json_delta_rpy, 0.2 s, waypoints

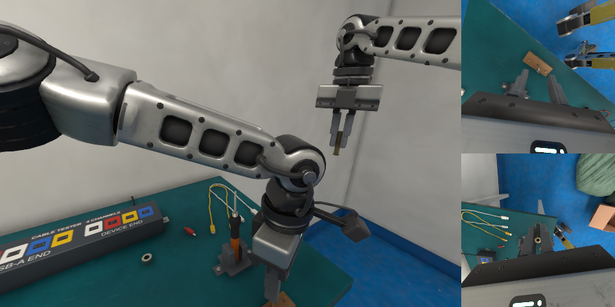R 549 -243 263, 0 0 -100, -57 -82 0, 10. L 357 -77 84, 0 0 -100, -83 56 0, 40. Base. Camera 133 0 386, 94 0 -34, 0 -100 0

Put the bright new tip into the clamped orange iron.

{"right": {"position": {"x": -0.7, "y": -0.3, "z": -0.9}, "rotation": {"roll": 0.2, "pitch": 0.1, "yaw": 0.8}, "grip": 0.01}, "left": {"position": {"x": 0.0, "y": 0.0, "z": -40.0}, "rotation": {"roll": -0.3, "pitch": 0.3, "yaw": -0.4}, "grip": 0.22}, "base": {"forward": -0.1, "left": -0.3, "turn_left": 0.0}}
